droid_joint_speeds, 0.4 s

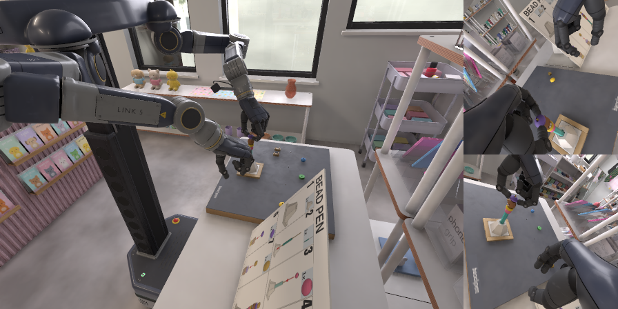R joints 61 99 -111 112 84 -30 11, 447 -168 167, 0 0 -100, 73 68 0, 30, tips 15 24 125, 24 69 125, 6 69 125, -10 40 66, -21 39 60. L joints 38 78 -99 109 53 -54 47, 453 23 159, -4 -8 -100, -82 57 -2, 7, tips 17 -31 106, 18 -62 107, 6 -43 70, -10 -41 62, -21 -39 56. Torso joints 699. Base. Camera 602 -642 577, -26 78 -58, 96 29 -4

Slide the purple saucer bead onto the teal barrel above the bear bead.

[-0.05, -0.03, -0.01, -0.06, -0.02, -0.01, 0.00, 0.71, 0.000, 0.007, 0.000, 0.000, -0.003, -0.001, 0.000, 0.000, 0.000, 0.000, 0.000, 0.000, 0.000, 0.000, 0.000, -0.01, 0.00, 0.00, -0.01, 0.00, 0.00, 0.00, 0.94, 0.003, 0.000, 0.001, 0.000, 0.000, 0.000, 0.000, 0.000, 0.000, 0.000, 0.000, 0.000, 0.000, 0.000, 0.000, 0.000, 0.000, 0.000, 0.000]
